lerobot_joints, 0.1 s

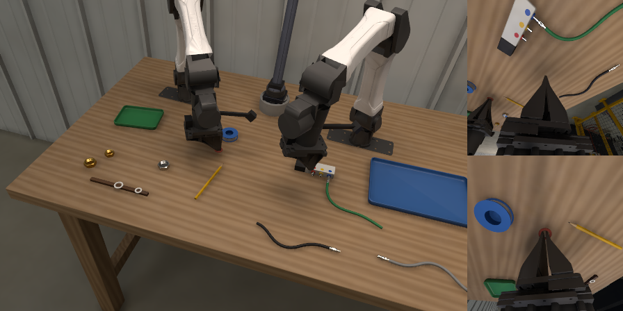R joints 36 12 113 55 91 93, 292 -80 828, 2 0 -100, 84 54 1, 4. L joints 23 9 100 66 86 -36, 339 195 895, 5 -10 -99, 86 51 -1, 0. Camera 1046 244 1541, -69 -26 -67, -37 93 3
{"right_j1.pos": 36.0, "right_j2.pos": 12.2, "right_j3.pos": 112.5, "right_j4.pos": 54.6, "right_j5.pos": 90.6, "right_j6.pos": 93.2, "right_grip.pos": 6, "left_j1.pos": 23.2, "left_j2.pos": 9.2, "left_j3.pos": 99.9, "left_j4.pos": 66.2, "left_j5.pos": 85.7, "left_j6.pos": -36.1, "left_grip.pos": 0}

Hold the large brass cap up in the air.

{"right_j1.pos": 36.0, "right_j2.pos": 12.7, "right_j3.pos": 113.2, "right_j4.pos": 53.5, "right_j5.pos": 90.6, "right_j6.pos": 93.2, "right_grip.pos": 8, "left_j1.pos": 23.2, "left_j2.pos": 9.2, "left_j3.pos": 99.9, "left_j4.pos": 66.2, "left_j5.pos": 85.7, "left_j6.pos": -36.1, "left_grip.pos": 0}
